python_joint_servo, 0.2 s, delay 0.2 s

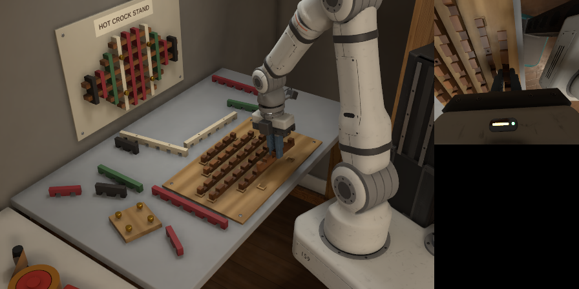R joints 93 11 134 -4 44 -104, 35 -321 870, -4 15 -99, -25 96 16, 13. Torso joints 416. Base. Camera 803 534 1671, -46 -69 -56, -83 56 -2
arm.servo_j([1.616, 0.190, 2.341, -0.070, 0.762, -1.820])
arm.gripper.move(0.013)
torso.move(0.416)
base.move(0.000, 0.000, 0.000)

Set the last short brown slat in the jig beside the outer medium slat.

arm.servo_j([1.578, 0.208, 2.398, -0.086, 0.698, -1.844])
arm.gripper.move(0.000)
